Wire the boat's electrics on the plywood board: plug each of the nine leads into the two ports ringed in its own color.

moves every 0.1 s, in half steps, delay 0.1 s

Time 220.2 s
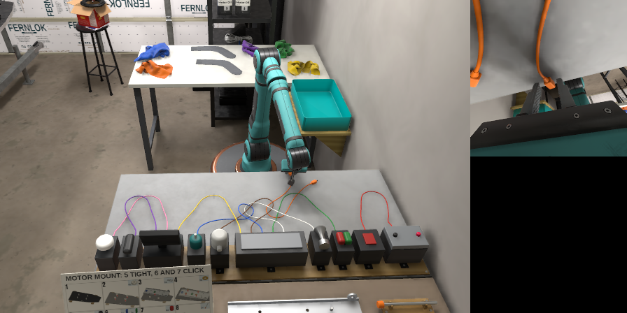C540 R571797577502584554400500504032

hold
hold
R500498502500500500468
hold
hold
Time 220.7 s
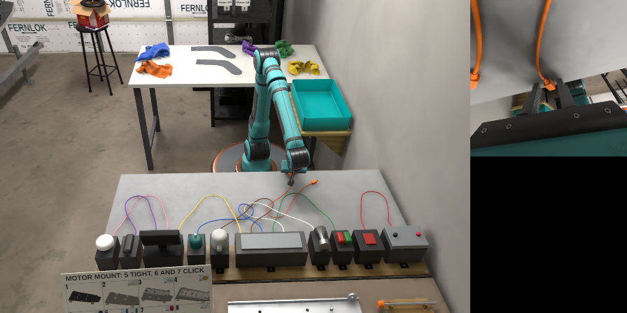C540 R571797577502584554400500504014

hold
hold
hold
R498490502
R498476500
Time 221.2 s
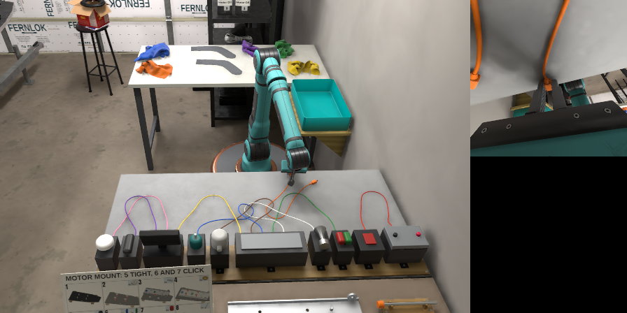C540 R571797577502584554400500504013

R500448496494504500500
R500426488490512500500
R501416474496530500500
R501422458504550500500
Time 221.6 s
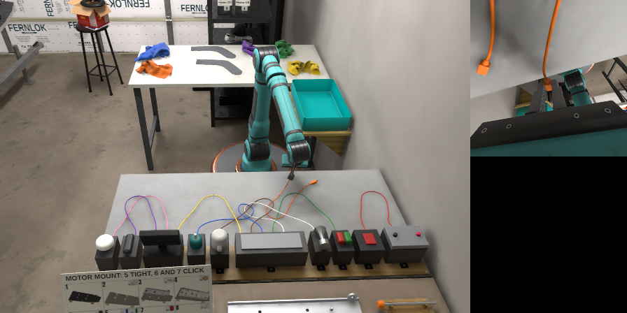C540 R571787575504586551400500509013

R502450433508570497500
R503474418503584497500
R501492409501594497500
R501496405499596498500
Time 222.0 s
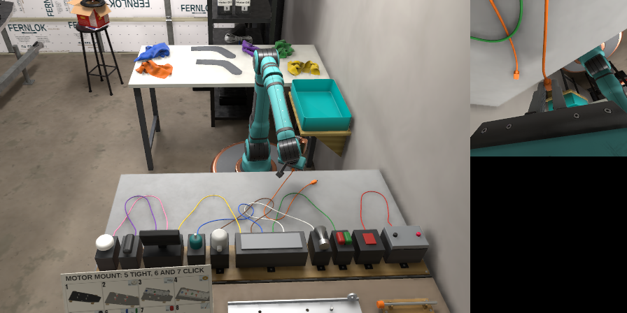C540 R572779560531584544419499558013

R500498404499598498500
R497498401497598500500
R494498399497598500500
R494498398497598501500
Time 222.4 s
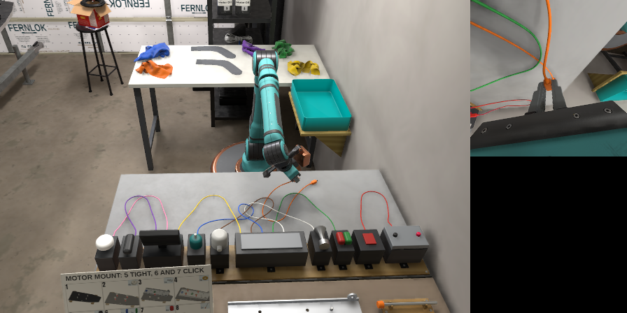C540 R572779542551584518469499595013

R493498399498598499500
R492498397498598500500
R488498398496598500500
R486498399496598501500
